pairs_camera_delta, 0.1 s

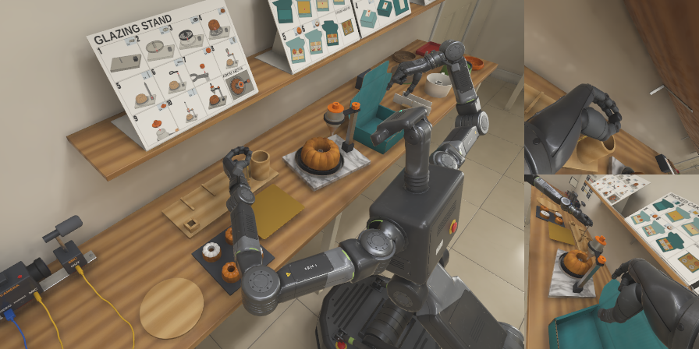R 525 -326 1349, -34 70 63, -94 -19 -29, 46, tips 14 5 124, 15 88 125, 7 44 74, -10 40 66, -21 39 60. L -61 -79 1229, 50 -60 63, 87 33 -38, 15, tips 15 -30 124, 24 -59 126, 6 -60 125, -9 -40 59, -21 -40 54. Base. Camera 987, 0 -72 -69

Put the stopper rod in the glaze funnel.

R: grip=+1 thumb thumb_x=+0 thumb_y=+0 thumb_z=+0 index index_x=+0 index_y=+1 index_z=+0 middle middle_x=+0 middle_y=+0 middle_z=+0 ring ring_x=+0 ring_y=+0 ring_z=-1 little little_x=+0 little_y=+0 little_z=+0 | L: position x=+5 y=-26 z=-22 rotation rx=-0.1 ry=+0.4 rz=+0.3 grip=-14 thumb thumb_x=+1 thumb_y=-16 thumb_z=-5 index index_x=-1 index_y=+8 index_z=-2 middle middle_x=+0 middle_y=+7 middle_z=-3 ring ring_x=-1 ring_y=-1 ring_z=-2 little little_x=+0 little_y=-1 little_z=-2 | base forward=+0 left=+0 turn_left=+0.0
